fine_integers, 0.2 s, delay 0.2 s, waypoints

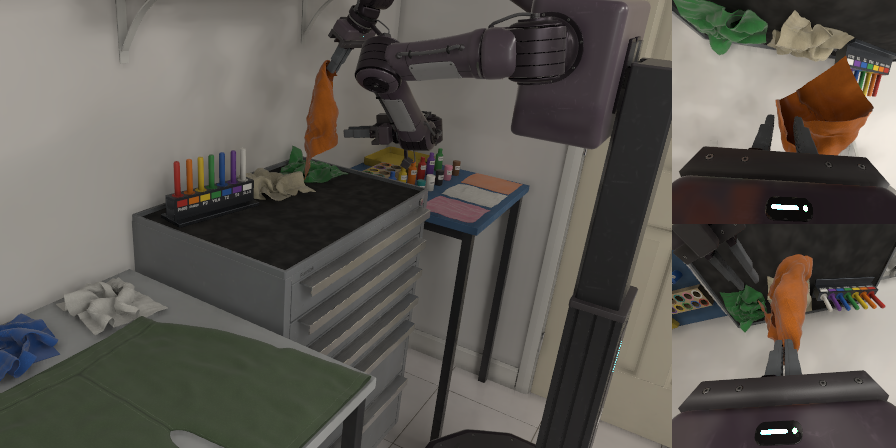R 607 45 1314, 50 0 -87, 10 99 6, 2. L 580 -15 1145, 96 21 -17, -21 98 1, 27. Base. Camera -232 1336 1545, 49 -78 -39, -83 -55 7
60685,4497,131393,1471,26147,386,249,57970,-1503,114495,-1782,17375,1594,2738,0,0,0

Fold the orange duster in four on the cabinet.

60728,5287,131466,2047,26157,478,180,59824,-1793,114489,-2408,16995,2113,2738,80,16,-3
